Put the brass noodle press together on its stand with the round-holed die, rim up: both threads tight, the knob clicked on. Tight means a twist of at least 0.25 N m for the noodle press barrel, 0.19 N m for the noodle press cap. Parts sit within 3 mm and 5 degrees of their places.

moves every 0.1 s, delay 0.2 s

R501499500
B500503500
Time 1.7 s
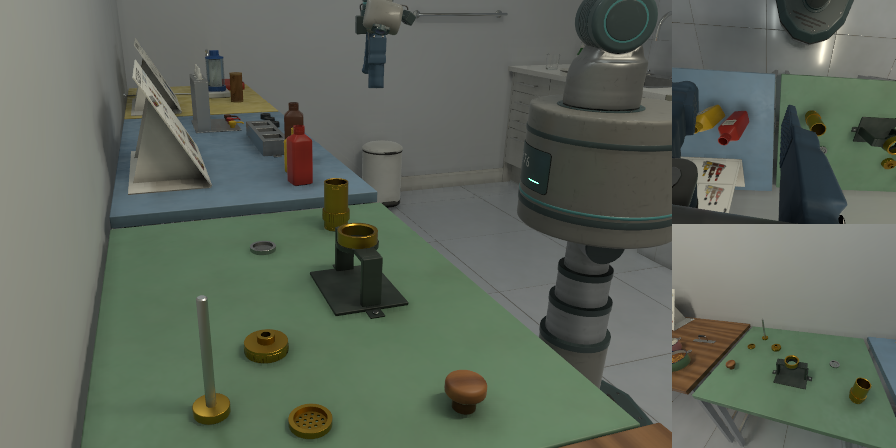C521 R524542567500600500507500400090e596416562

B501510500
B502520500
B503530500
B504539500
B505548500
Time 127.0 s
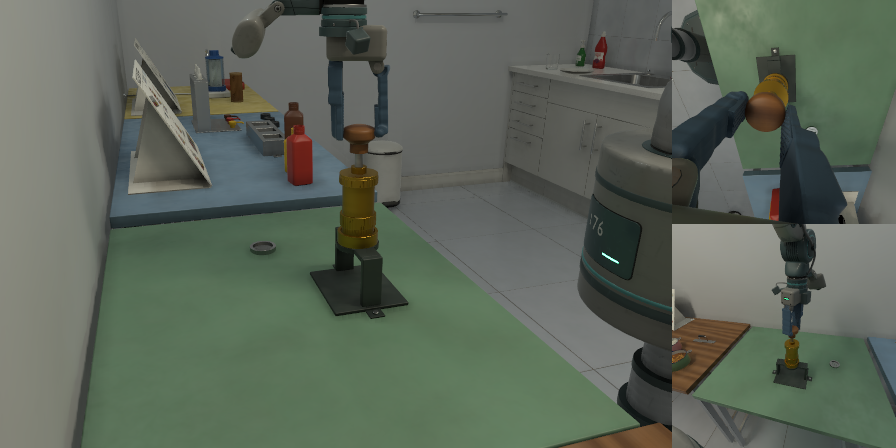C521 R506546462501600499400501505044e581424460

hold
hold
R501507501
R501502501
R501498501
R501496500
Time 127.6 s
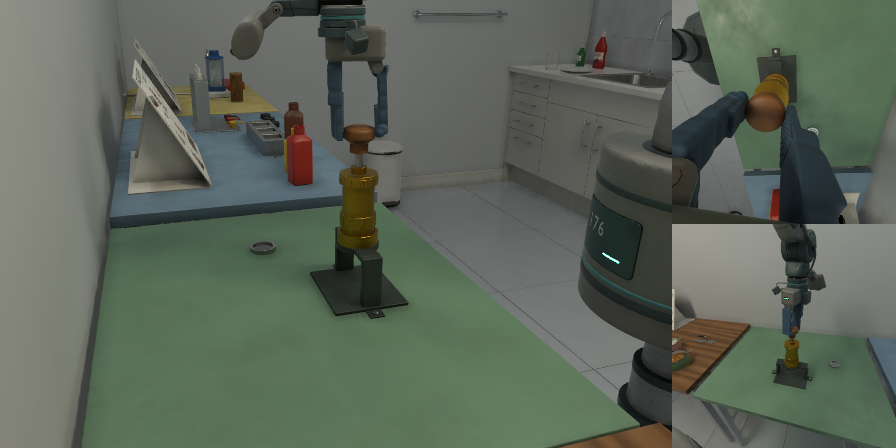C521 R506546462502600499400502505044e580424460

R501495500
R501494500
hold
hold
hold
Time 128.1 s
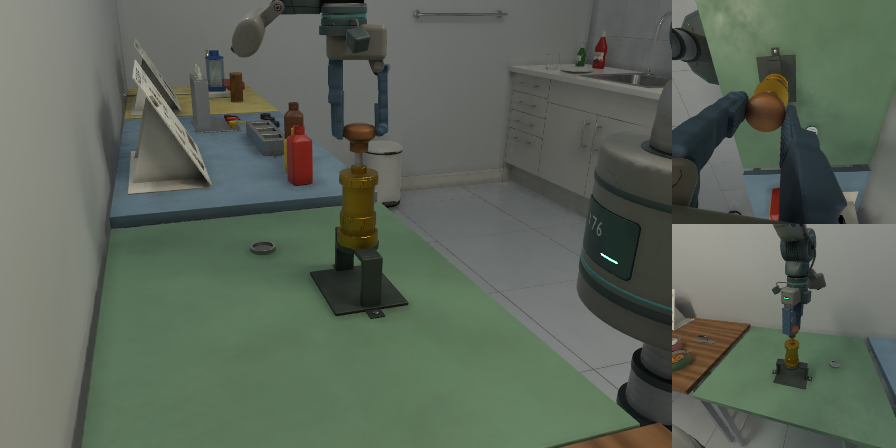C521 R506546462501600499400501505044e582423460

R501499500
R501501500
R501502500
R500501500501500501510
hold
hold
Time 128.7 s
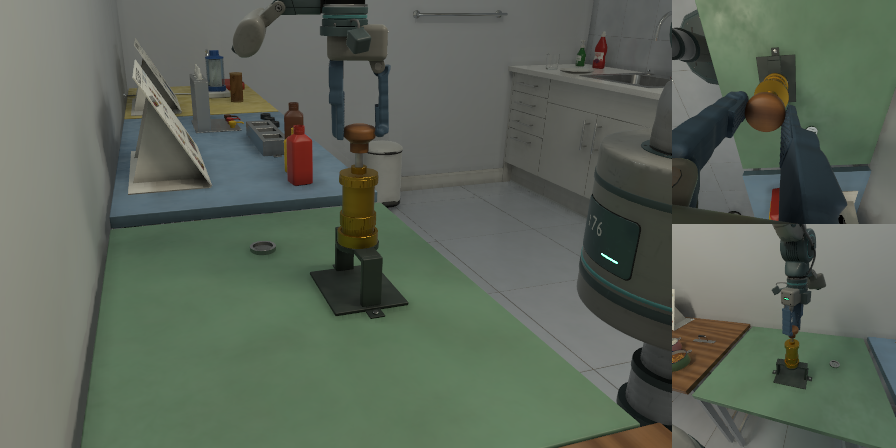C521 R506546462500600499400500505044e581423460

R502499500500500500500
R502496500500500500515
R500481500
R499464500500500500511
R504452500
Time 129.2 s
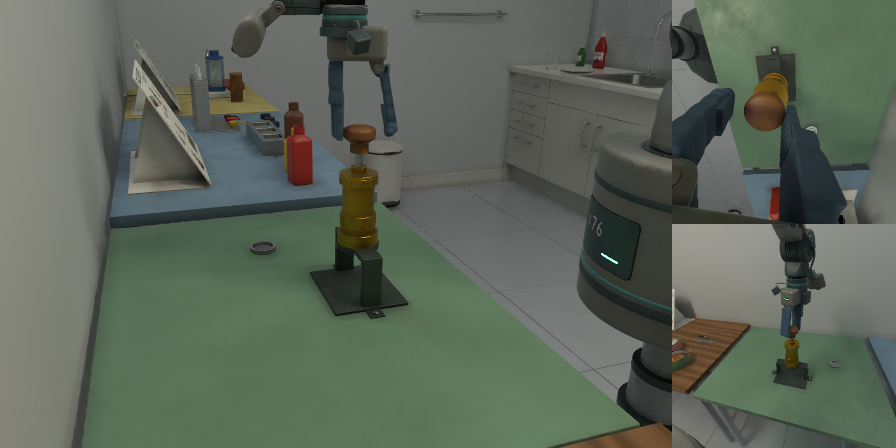C521 R506546462500600500400500505068e582423460

R512450500
R523458499
R530469499
R527480499
R520487500
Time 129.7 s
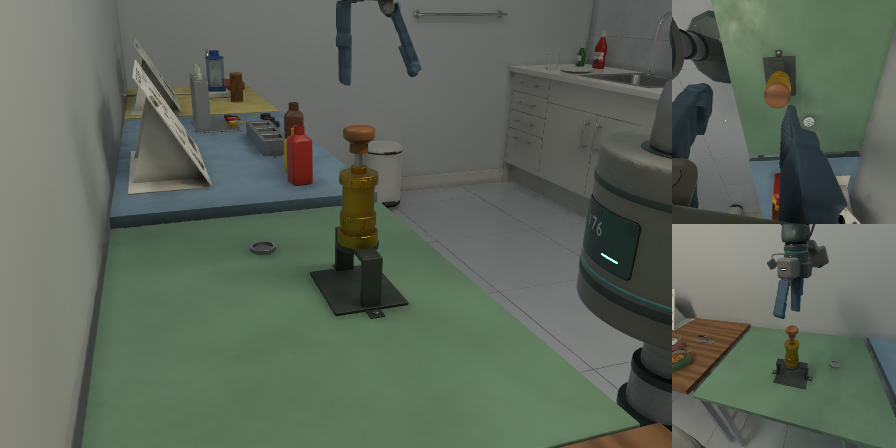C521 R510525462500600500400500505079e595415460

R511493500
hold
hold
hold
hold
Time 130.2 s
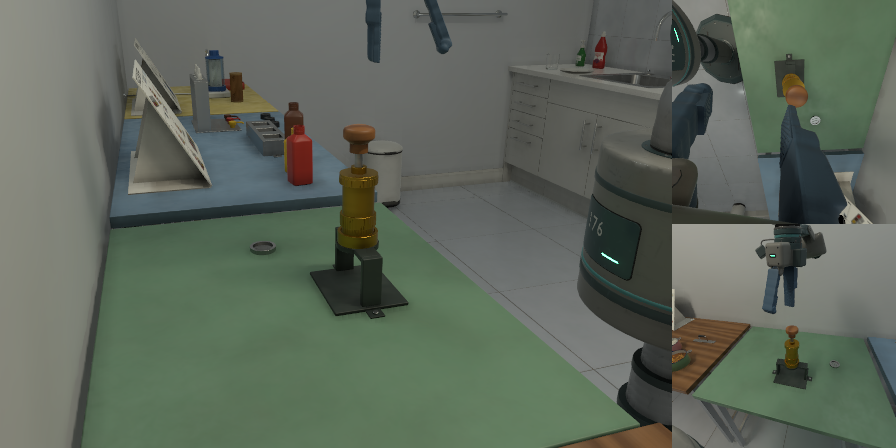C521 R518519462500600500400500505079e604411460

hold
hold
hold
hold
hold
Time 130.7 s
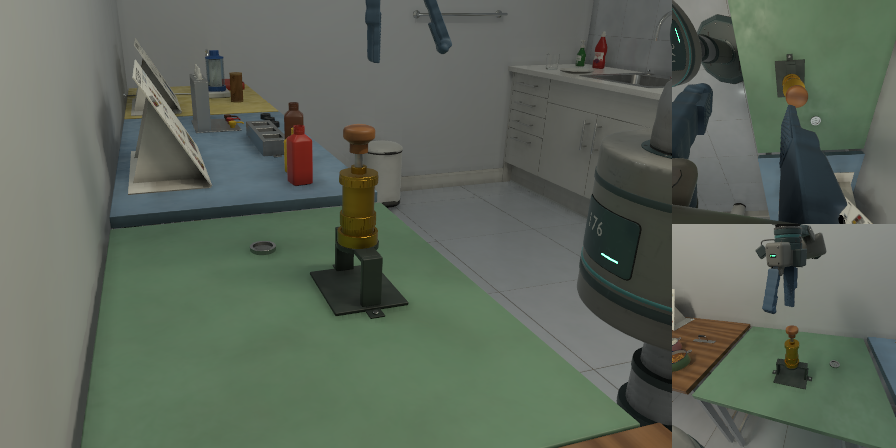C521 R518519462500600500400500505079e604411460

hold
hold
hold
hold
hold
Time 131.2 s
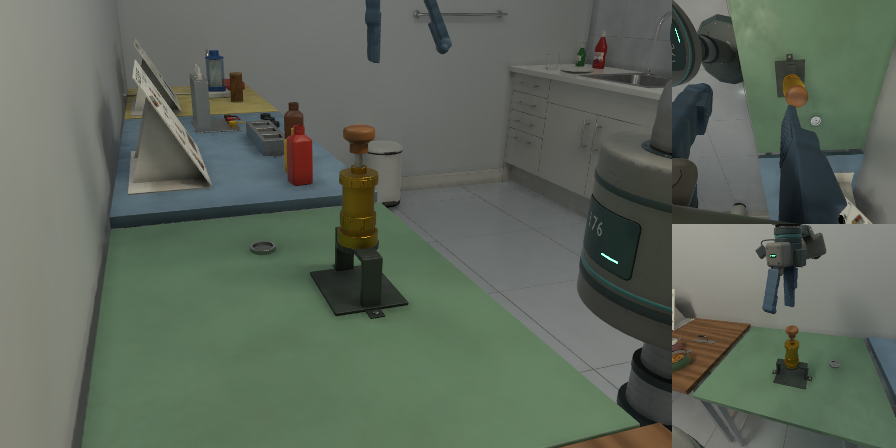C521 R518519462500600500400500505079e604411460

done
